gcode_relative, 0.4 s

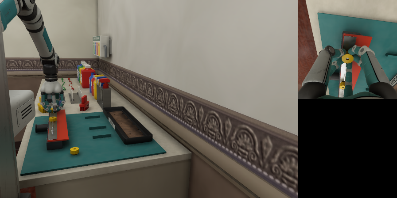R 703 -30 69, 0 1 -100, -59 -81 0, 24, tips 0 -20 146, 19 -8 146, 17 11 145, -6 18 145, -19 -1 145. Camera -502 -309 411, 96 -17 -23, -17 -99 3

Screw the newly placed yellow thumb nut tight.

G91 G1 X1.0 Y0.1 Z0.2 A0.0 B0.0 C0.0 S26.0
M100 (thumb) 0.0 -19.2 10.1
M100 (index) 22.1 -18.0 17.1
M100 (middle) 24.1 17.9 19.0
M100 (ring) -6.0 25.2 13.6
M100 (little) -31.0 7.0 18.0
